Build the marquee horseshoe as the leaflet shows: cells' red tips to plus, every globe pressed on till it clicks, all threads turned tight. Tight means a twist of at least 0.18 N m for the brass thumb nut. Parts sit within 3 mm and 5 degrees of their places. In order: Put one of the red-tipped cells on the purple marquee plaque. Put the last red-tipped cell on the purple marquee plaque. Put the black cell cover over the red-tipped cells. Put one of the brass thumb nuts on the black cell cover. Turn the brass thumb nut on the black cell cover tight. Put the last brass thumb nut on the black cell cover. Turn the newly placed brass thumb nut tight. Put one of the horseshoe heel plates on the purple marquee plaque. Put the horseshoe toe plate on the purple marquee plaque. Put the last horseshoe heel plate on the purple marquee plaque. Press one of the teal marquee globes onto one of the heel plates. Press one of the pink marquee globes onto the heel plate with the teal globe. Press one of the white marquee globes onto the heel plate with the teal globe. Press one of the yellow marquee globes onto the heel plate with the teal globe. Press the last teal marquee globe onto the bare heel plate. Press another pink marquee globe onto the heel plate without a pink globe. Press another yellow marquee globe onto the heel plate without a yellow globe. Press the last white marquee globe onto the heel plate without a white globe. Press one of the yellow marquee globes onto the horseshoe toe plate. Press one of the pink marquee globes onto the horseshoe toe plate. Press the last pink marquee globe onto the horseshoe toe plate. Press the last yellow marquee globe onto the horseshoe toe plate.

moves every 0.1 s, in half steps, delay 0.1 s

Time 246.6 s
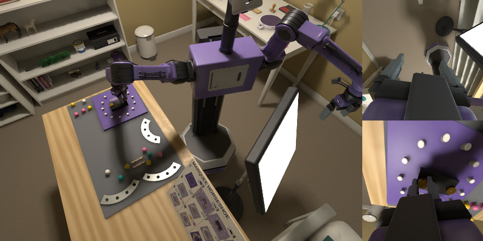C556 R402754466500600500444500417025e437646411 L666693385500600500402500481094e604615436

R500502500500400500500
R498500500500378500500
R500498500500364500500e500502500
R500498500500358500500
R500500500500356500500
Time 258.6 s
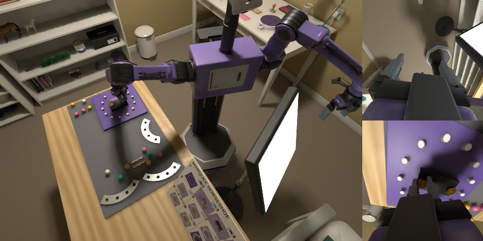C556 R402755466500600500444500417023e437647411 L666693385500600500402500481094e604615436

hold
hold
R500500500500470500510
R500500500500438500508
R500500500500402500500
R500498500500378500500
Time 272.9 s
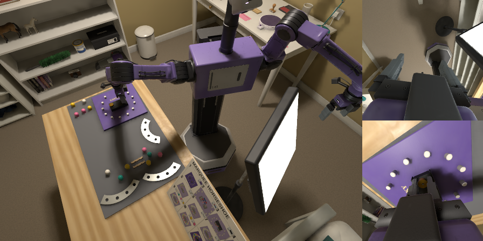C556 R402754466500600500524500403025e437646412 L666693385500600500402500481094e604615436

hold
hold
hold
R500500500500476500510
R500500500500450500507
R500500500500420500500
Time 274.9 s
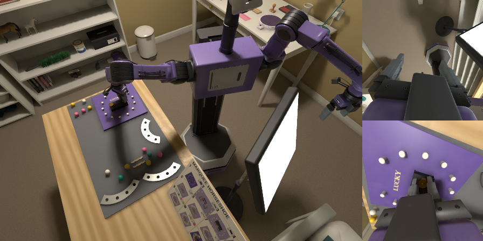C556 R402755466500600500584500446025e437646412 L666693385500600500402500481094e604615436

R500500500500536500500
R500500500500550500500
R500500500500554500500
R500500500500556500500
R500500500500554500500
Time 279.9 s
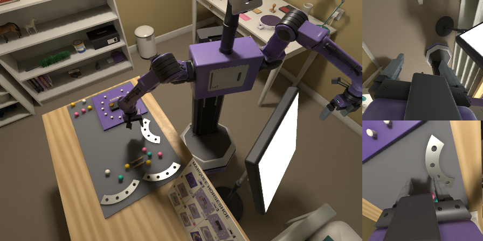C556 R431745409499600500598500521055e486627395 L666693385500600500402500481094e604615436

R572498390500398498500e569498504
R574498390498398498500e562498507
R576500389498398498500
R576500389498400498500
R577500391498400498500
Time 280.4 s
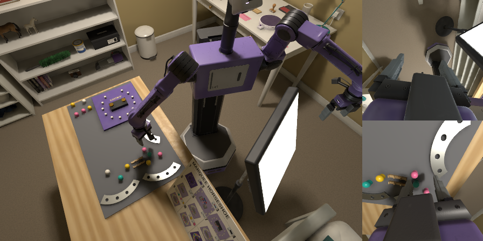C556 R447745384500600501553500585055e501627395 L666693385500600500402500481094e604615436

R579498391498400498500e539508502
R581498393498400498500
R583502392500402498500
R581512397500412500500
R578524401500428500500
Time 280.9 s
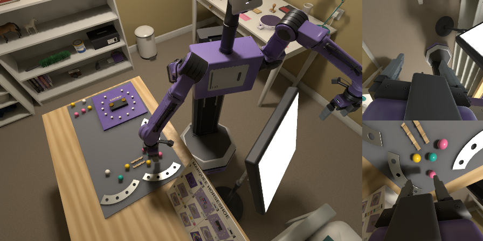C556 R463745362500600500483500599055e510629396 L666693385500600500402500481094e604614436

R565540419498450498500e514538472
R548550442498470498500
R527548468
R512538486
R503522495
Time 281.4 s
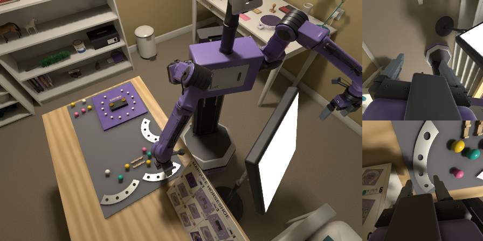C556 R476753346500600500449500586055e512636390 L666694385500600500402500481094e604615436

hold
hold
hold
hold
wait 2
R498512500
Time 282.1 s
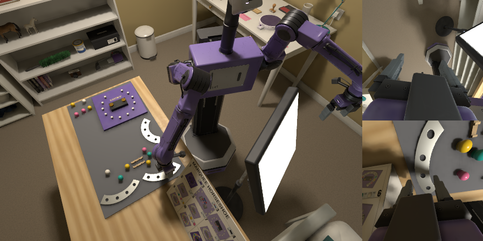C556 R476756346500600500449500586055e512638389 L666693385500600500402500481094e604615436

R496524501
R496540501
R496544499
R498540500
R500530500
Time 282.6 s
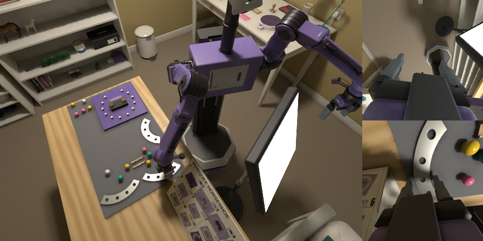C556 R476762346500600500449500586055e510641386 L666693385500600500402500481094e604615436

hold
R500508500
hold
hold
hold
R500500500502500500460
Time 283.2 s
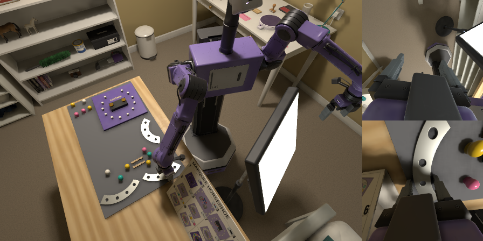C556 R476765346500600500449500586055e509643384 L666693385500600500402500481094e604615436

R500498500502500500460
R500498500500500500460
R500500500500500500490
R500500500500500500490
R500500502500500500490
hold
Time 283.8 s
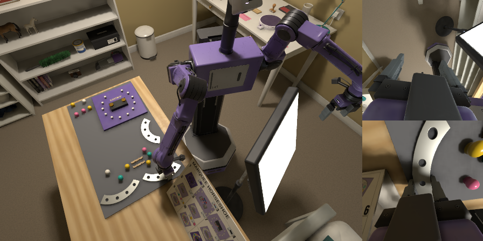C556 R476765346500600500449500586042e509643384 L666693385500600500402500481094e604615436

hold
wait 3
R500486500
R498468500
R496438503e520466527
R491414509500502500500
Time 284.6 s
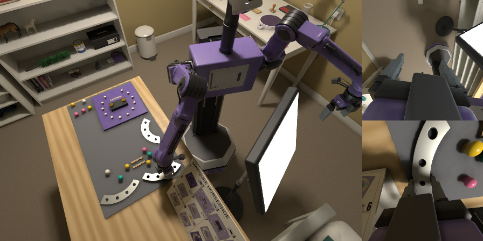C556 R475762346500600500449500586042e509642385 L666693385500600500402500481094e604615436

R474408528500508500500
R451418550500514502500
R426444572502524500500
R410468586502534500500
R403486594502544500500
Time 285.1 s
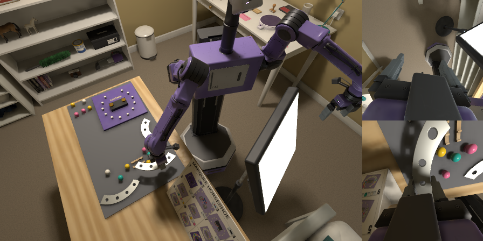C556 R467746354500600500458500591042e510631393 L666694385500600500402500481094e604614436

R402494598500548500500e450482506
R402498600500550502500
R400500600500552502500
R400500600502552502500
R398500600502552502500
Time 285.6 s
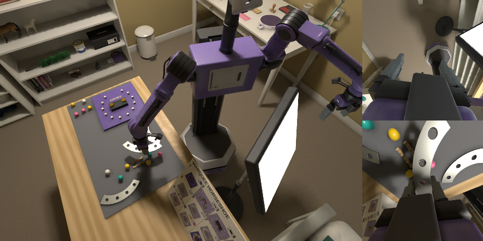C556 R448745373500600500487500599042e498626395 L666693385500600500402500481094e604614436

R398500600502552502500
R400500600500552502500e423506501
R400500600500552502500e421512502
R400500598500552502500e420516504
R398500598500552502500e416520509
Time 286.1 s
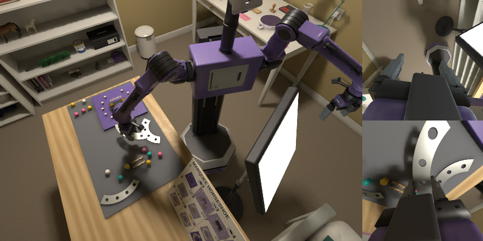C556 R426745395500600500528500596042e482626396 L666693385500600500402500481094e604614436

R398500598500552502500e415522511
R398500600500552502500
R398500600502550502500
R398500600502550502500
R398498598502552502500
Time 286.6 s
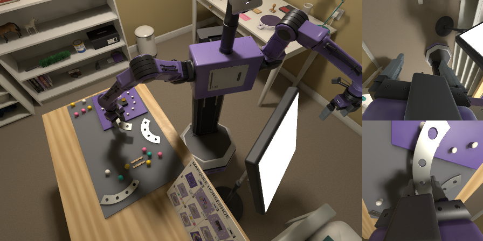C556 R405745416500600500561500579042e464631399 L666693385500600500402500481094e604614436

R400498598500552502500
R400500600500552502500
R400500600500548502500e417552541
R400502600500544502500
R403510594500534502500
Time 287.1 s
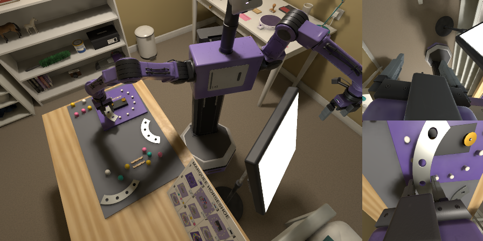C556 R384745437500600500586500552042e446639406 L666693385500600500402500481094e604614436

R412522586500524502500
R431536567
R452548546500506502500
R473544524
R487534510
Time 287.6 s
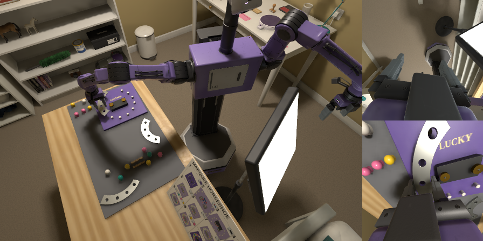C556 R369751451501600500592500539042e432651416 L666693385500600500402500481094e604615436

R496520501
hold
hold
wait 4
R502500500
R504500501
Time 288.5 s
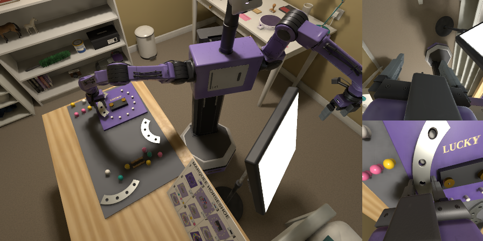C556 R368755452500600500592500539042e430654418 L666693385500600500402500481094e604615436

R504504501500498498500
R504508501
R502512502
R500514500500500500500
R500514500
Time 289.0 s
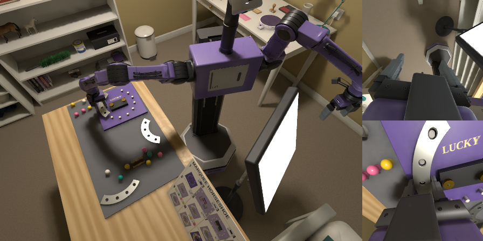C556 R369757453501600500592500540042e429655418 L666693385500600500402500481094e604615436

R500514500
R502514502
R500514502
R500514500
R500512500
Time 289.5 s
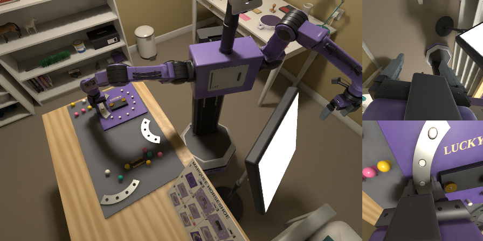C556 R369760453500600500592500540042e428656419 L666693385500600500402500481094e604615436

R500510500
hold
hold
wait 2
R502502500500500500510
R502502500500500500507
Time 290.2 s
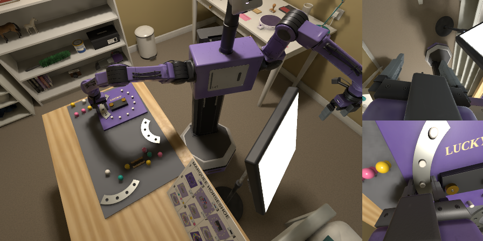C556 R368761453500600500592500540042e428657419 L666693385500600500402500481094e604615436

hold
hold
R500496500
R500484500
R500462500
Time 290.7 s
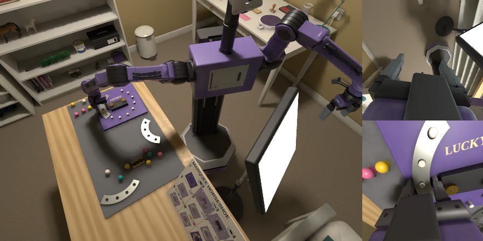C556 R369761453500600500592500540049e428657419 L666693385500600500402500481094e604615436

R500438500
R509424495500500500510
R528428484
R552442470500498500500
R580462454500496498500
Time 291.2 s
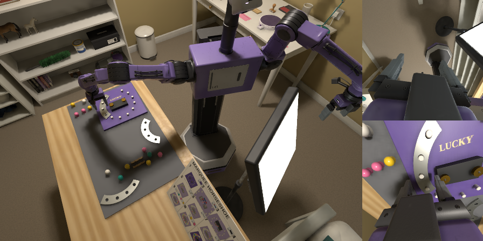C556 R369752452500600500592500540059e432650416 L666693385500600500402500481094e604615436

R602478440500494498500e572444443
R613490434502494498500e578448442
R619498431502494498500e583452445
R619500431502494498500e586452455
R619502431500494498500e589456460
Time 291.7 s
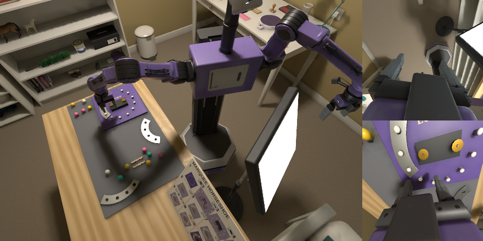C556 R389745440500600500590500543059e446638406 L666693385500600500402500481094e604614436

R619500431500494498500
R619500431500494498500
R619500431500494498500
R619502433500494500500
R619502433500494500500
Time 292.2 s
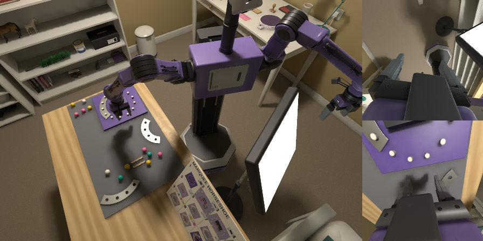C556 R414745425500600500589500546059e466630399 L666693385500600500402500481094e604615436

R615508434500494498500e600478491
R608520439500494498500e582488492
R591536448
R567548462
R543550475
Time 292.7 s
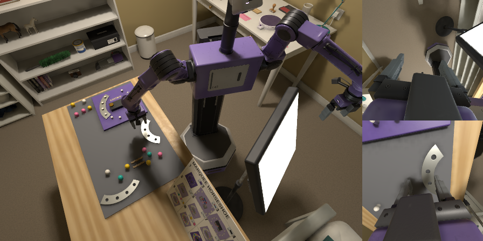C556 R437748412500600501587500550059e485625397 L666694385500600500402500481094e604615436

R523542488
R510528497
R504514499
hold
hold
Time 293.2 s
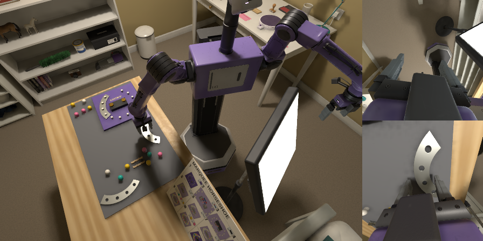C556 R442755409500600500586499550059e481627396 L666693385500600500402500481094e604615436

hold
hold
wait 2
R498512498500498500500
R498526498
R498540500
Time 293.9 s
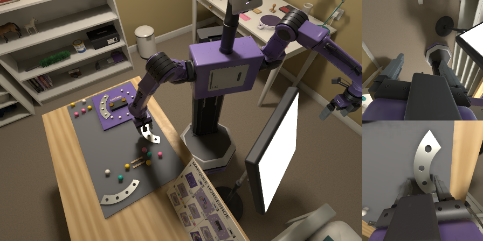C556 R442756409500600500586500550059e480627396 L666693385500600500402500481094e604615436

R498546500e450524493
R498540500e456524492
R498528500e469518495
R500516500e482510499
Re492504499
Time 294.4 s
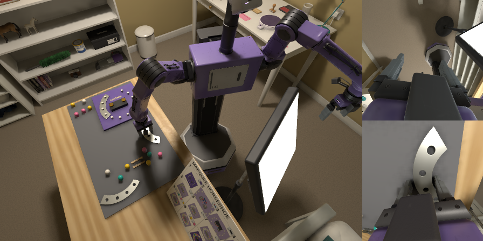C556 R442764409501600500586499551059e471632394 L666693385500600500402500481094e604614436

hold
hold
hold
R500500500500500500460
R500500500500500500460
R500500500500500500460
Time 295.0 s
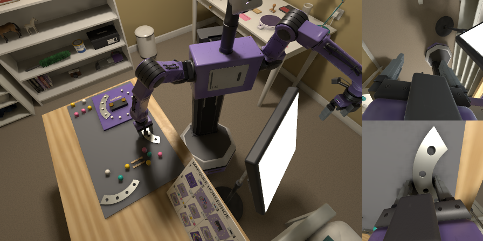C556 R442765409500600500586500551049e470632394 L666693385500600500402500481094e604614436

R500500500498500500490
R500500500498500500490
R500500500500500500490
hold
hold
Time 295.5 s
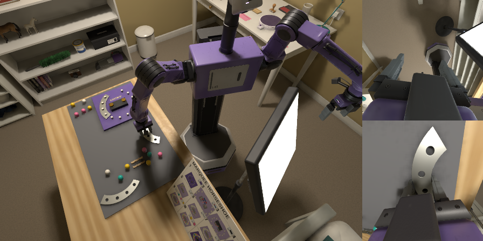C556 R442765409500600500586500551044e470632394 L666693385500600500402500481094e604614436

hold
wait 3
R500488500
R500472500
R498442500498498502500
R495420505500492500500
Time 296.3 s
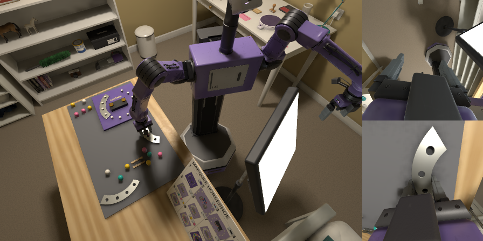C556 R442763409501600500586499551044e471631395 L666693385500600500402500481094e604615436

R480412517500470500500e575464517
R464422530502446500500
R448442542500426500500
R436462548500416500500
R429480553500410500500
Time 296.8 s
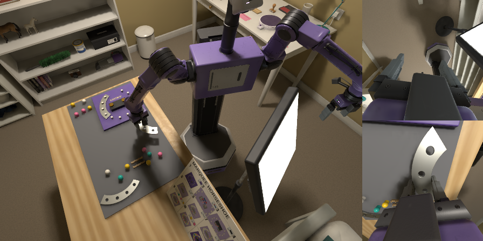C556 R438749412500600500575500567044e482624399 L666694385500600500402500481094e604614436

R427490555502408500500
R428496557502408502500e429504527
R428498557502408502500e430506531
R428502557500408502500e428508535
R426506556500410502500e427508541
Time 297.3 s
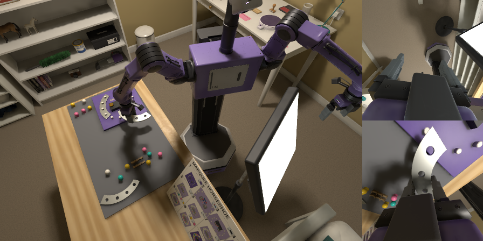C556 R422745424500600500512500599044e469623405 L666693385500600500402500481094e604614436

R428514557500416500500e425518540
R429524555502426502500e427530527
R444538545502448502500e432536518
R460546530e439538513
R478544515e456532507
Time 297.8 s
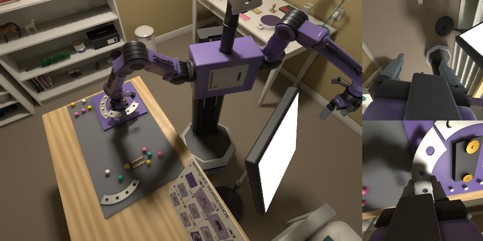C556 R409748434501600500460501591044e453627412 L666693385500600500402500481094e604615436

R491534505e474526500
Re487516496
R500508500
hold
hold
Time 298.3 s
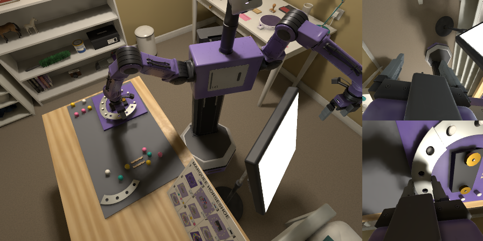C556 R405755437500600500453500588044e447632413 L666693385500600500402500481094e604614436

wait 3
R502500502
R503500504
R503504504498500498500
R501508504
R500512502
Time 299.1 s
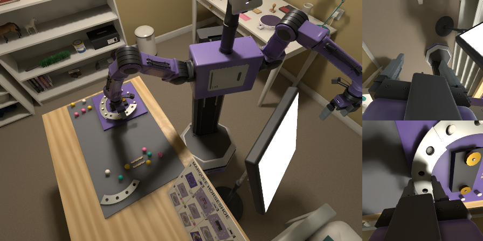C556 R405755438500600500453500588044e447632413 L666693385500600500402500481094e604614436

R500514500500500500500
R500514500
R500514500
R500514500e493512495
R500514500e493512493
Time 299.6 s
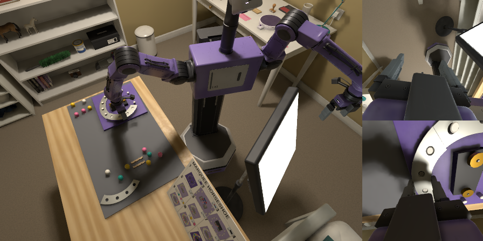C556 R405758438501600499453501588044e445633414 L666693385500600500402500481094e604614436

R500514500e495514491
R500512500e495512493
R500510500e497512490
hold
hold
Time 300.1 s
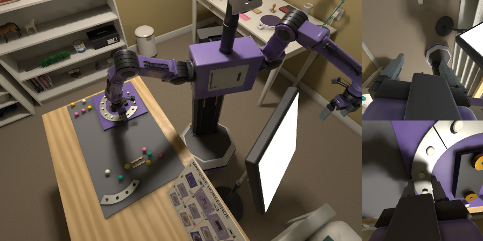C556 R405761438500600500453501588044e444636413 L666693385500600500402500481094e604615436

hold
R500502500500500500510
R500502500500500500509
hold
R500490500
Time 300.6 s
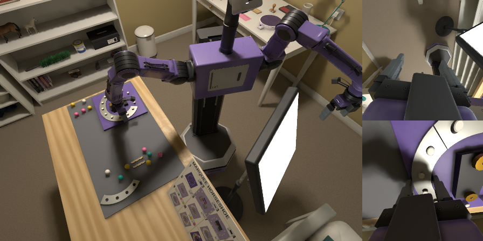C556 R405761438500600500453500588054e444636412 L666693385500600500402500481094e604615436

R502474500
R500448500
R502426498500498500500
R505424477500490498500
R508434448500478498500
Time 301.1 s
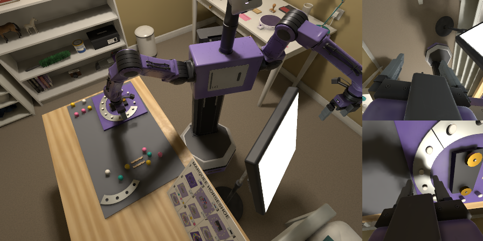C556 R405755438500600500453500588053e448633411 L666693385500600500402500481094e604615436

R511456415500456500500
R514474391500434500500e556482471
R516488380500416500500e546490473
R516496380500408500500e537494478
R517498382498404500500e530496483
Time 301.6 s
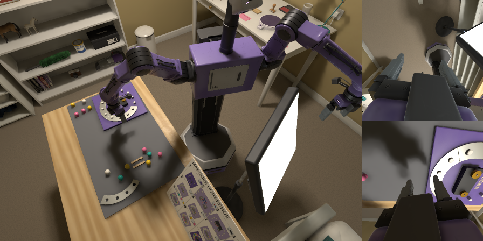C556 R407745421500600500426500567053e460627405 L666693385500600500402500481094e604615436

R515500382498402500500
R515498382498402500500
R517500382500402500500
R517498382500402500500
R517500382498402500500e506510485
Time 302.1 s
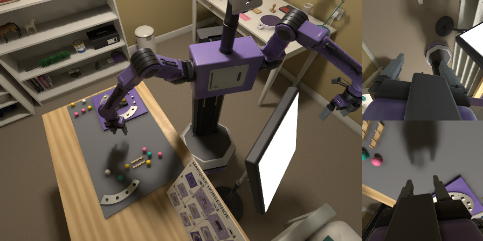C556 R410745399500600500401500510053e466627402 L666693385500600500402500481094e604614436

R515500384498402500500e502514484
R515500384498402500500e499518482
R515498384498402500500
R515498382500402500500
R517498382500402500500
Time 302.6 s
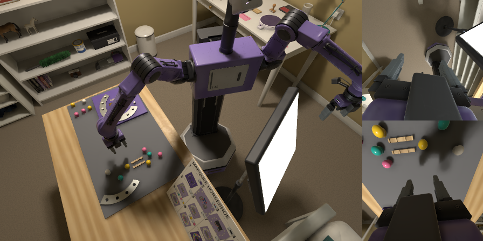C556 R413745374500600500418500442053e466630398 L666693385500600500402500481094e604615436

R517500384498404500500
R517500384498404500500e484536476
R515500384498404500500e484544472
R515500382498402500500e483550470
R515502382498402500500e479558471
